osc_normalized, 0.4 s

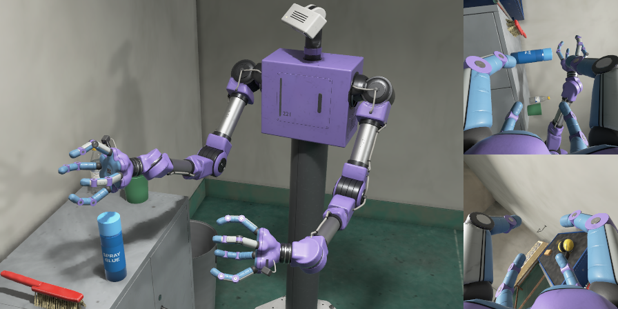R 911 -399 365, 91 -35 22, 23 0 -97, 104, tips 0 -62 179, 62 0 179, 0 62 179, -62 0 179. L 758 -26 134, 36 -93 8, 57 28 78, 130, tips 0 75 179, 74 0 179, 0 -74 179, -74 0 179. Camera 1932 601 1089, -81 -40 -44, -44 90 -2

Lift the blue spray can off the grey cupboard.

[0.082, 0.095, -0.064, 0.329, 0.267, -0.184, -0.07, 0.000, 0.000, 0.000, 0.000, 0.000, 0.000, 0.000, 0.000, 0.000, 0.000, 0.000, 0.000, 0.143, -0.373, -0.042, 0.031, 0.169, -0.032, -0.33, 0.000, 0.000, 0.000, 0.000, 0.000, 0.000, 0.000, 0.000, 0.000, 0.000, 0.000, 0.000]
